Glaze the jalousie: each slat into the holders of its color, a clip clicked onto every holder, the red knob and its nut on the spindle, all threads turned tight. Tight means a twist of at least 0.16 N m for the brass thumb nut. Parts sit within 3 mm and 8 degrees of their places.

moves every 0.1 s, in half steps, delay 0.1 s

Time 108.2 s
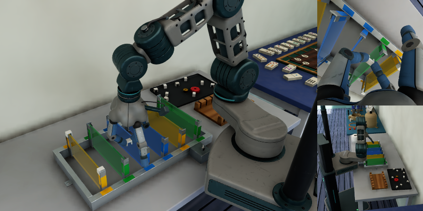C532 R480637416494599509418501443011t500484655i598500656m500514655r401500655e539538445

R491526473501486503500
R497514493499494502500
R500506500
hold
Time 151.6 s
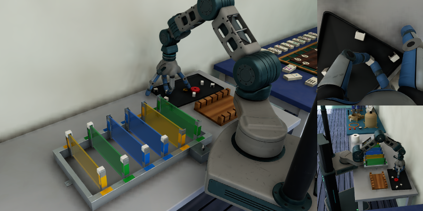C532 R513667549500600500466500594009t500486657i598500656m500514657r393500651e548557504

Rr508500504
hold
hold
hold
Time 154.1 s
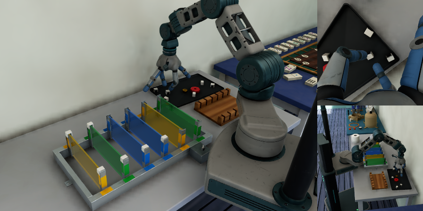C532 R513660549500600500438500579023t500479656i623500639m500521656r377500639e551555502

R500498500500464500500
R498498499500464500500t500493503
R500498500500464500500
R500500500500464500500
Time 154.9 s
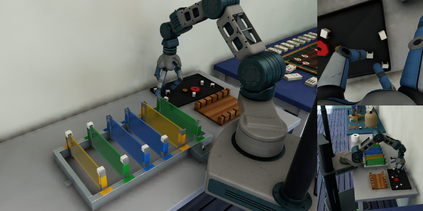C532 R513660550500600500407500536028t500476658i624500638m500524657r376500638e552555503

R500500500500464500500
R500502500500464500500
R500502500500464500500
R500500500500464500500
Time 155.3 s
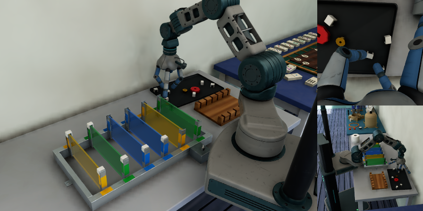C532 R513660550500600500400500508028t500476658i624500638m500524657r376500638e552556503

R501500498500464500500
R501502498500464500500
R500502500500464500500e504508500
R497500501500468500500
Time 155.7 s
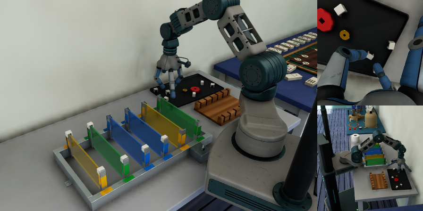C532 R513661549500600500402500481028t500476658i624500638m500524657r376500638e552556503

R497498501502474501500r499500499
R494498501502482501500r498500498
Rr498500498
hold
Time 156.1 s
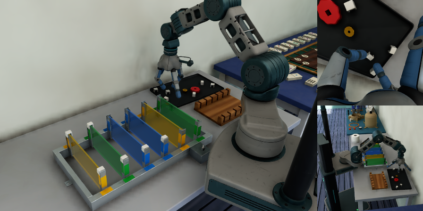C532 R514660549500600500406500467028t500476658i624500638m500524657r381500643e553557502

Rr494500494
R494500501500500500500r493500493
R494504501500508500500r492500493
R492510502500514500500r493500494
R495520504498514499500r493500494
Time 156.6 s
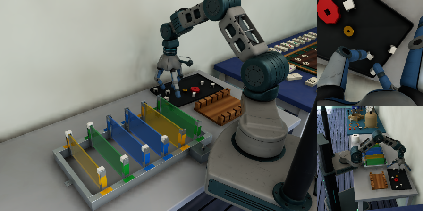C532 R513661549500600500405500469028t500476658i624500638m500524657r381500642e553557502

R497526505498512499500t500505500m500495500r493500494
R497526505r496500496
R496522502t500505500m500495500r497500497
R496516502t500505500m500495500
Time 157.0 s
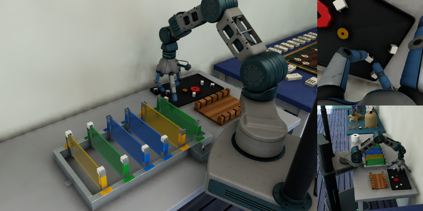C532 R513665549500600500403500476022t500480658i624500638m500521658r378500640e551559504

Rt500505500m500495500r497500498
R498500503500500500500t500506497i499500500m500491496r498500499
R498498503t500515491i497500503m500477486r503500502
R498486503t500521486i493500506m500468477r507500505
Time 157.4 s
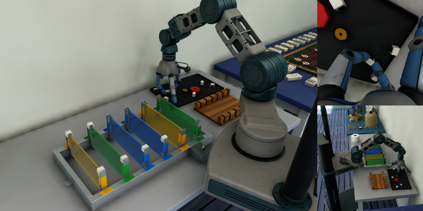C532 R512667549500600500403500476015t500484658i624500638m500517658r379500641e550560504

R497468501t500518489m500471481r507500505
R492448486498498499500t500516491i493500505m500474484r507500505
R483436470498494499500t500511495i493500505m500481489r507500505
R470430450498488499500t500510496i493500505m500483491r507500505
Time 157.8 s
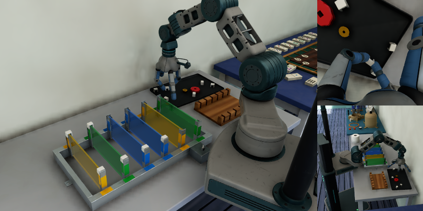C532 R512661549500600499403500476012t500485656i617500644m500516657r386500646e551557502

R462428436497486498500t500512494i493500505m500480488r507500505
R456430427497488498500t500515492i493500505m500477486r507500504
R454438423497488498500t500517490i493500504m500475484r508500504e495478459
R452452420496488500500t500518489i493500504m500473482r507500504e493482462
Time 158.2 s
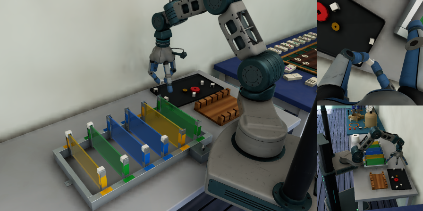C532 R504646536501600498405500467012t500484657i609500650m500516657r394500652e551549493

R452464420496488500500t500519489i494500503m500470480r506500503e485484467
R446478414495488497500t500517490i494500503m500473482e476488466
R445488408497486498500t500515492i495500503m500474484r503500501
R444494405497486498500t500512494i495500502m500479488r502500501
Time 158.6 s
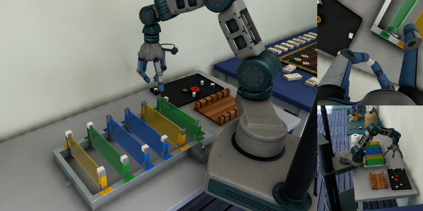C532 R493637519502600496409500459012t500485656i601500654m500516657r402500655e548545485

R443494407496488500500t500508496m500485492
R443496407496488500500
R444498405497486498500t500510495m500483491
R444496405497486498500t500509496m500485492
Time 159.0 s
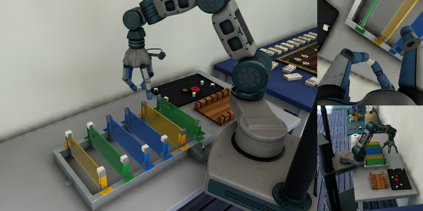C532 R481636499503600494413500451013t500484657i596500656m500516657r403500656e541544478

R443496407497488498500i501500500
R443498407497488498500
R445504408497488498500t500510495m500484491r499500500e453516470
R449512413496488500500t500509495m500486492
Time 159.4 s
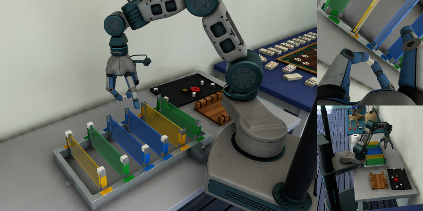C532 R468635479506600493418501443013t500484657i597500656m500516657r403500656e531545471

R456520424497488501500t500510495m500484491
R469526452498492499500t500509496m500486492
R485526479498494499500m500484492r500500499
R498516496
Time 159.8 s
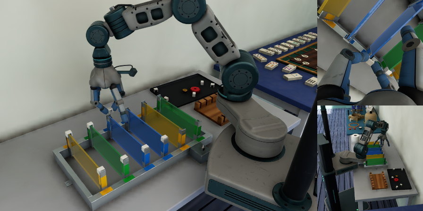C532 R459639463508599492423501436013t500484657i597500656m500516657r402500656e521549466

hold
hold
R500502500
Rm500486492r500500501
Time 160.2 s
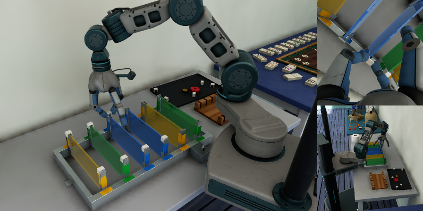C532 R458641463508599491424500435013t500484657i597500656m500516657r403500655e520549466

R502504501500504500500
R503506502499506502500
R503510502499506502500
R503512502t500511495m500482490
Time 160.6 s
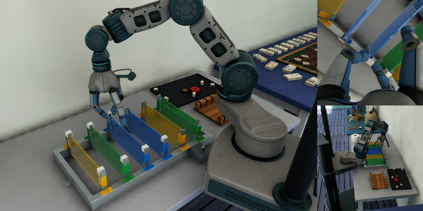C532 R459642463507599491423500437013t500484657i597500656m500516657r402500656e520549466

R502514501t500509495i499500500m500483491
R502514501t500510495m500483491r500500499
R499516502t500512494m500480489r499500499
R499516502t500515492i501500500m500475485r500500499
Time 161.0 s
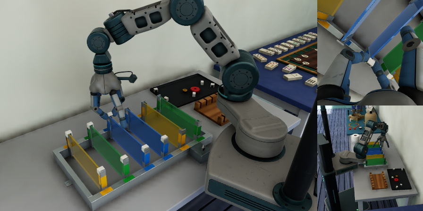C532 R459644463507599491422499438013t500484657i596500656m500516657r403500656e520550466

R499512502t500518490m500472482
R499514502t500520488m500469479
R499516502t500522487m500466476
R499500502t500523486m500465474
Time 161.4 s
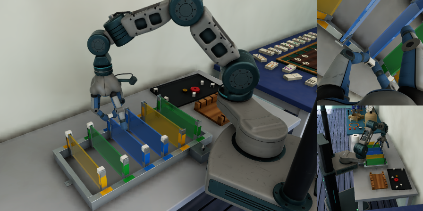C532 R459645463507599491422499438011t500485656i598500656m500515656r403500655e520550466

R499500502t500524485r500500501
hold
hold
hold
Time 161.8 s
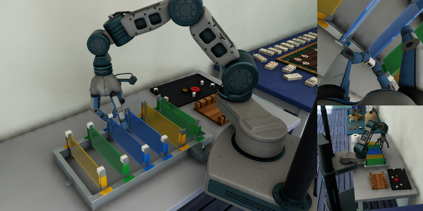C532 R459645463507599491422499438011t500485656i598500656m500515656r402500656e520550466

hold
R500500500
hold
hold
hold
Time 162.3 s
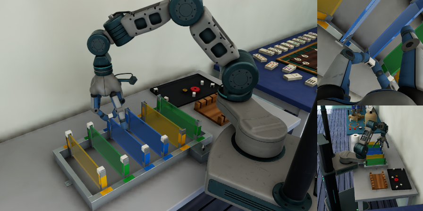C532 R459645463507599491422499438011t500485656i598500656m500515656r403500656e520550466

R499502502t500521488m500468479
R500502504503500499500t500509496m500486493
Rt500499500m500501500
R499498502t500497500m500503500
R501478503t500495500m500504500
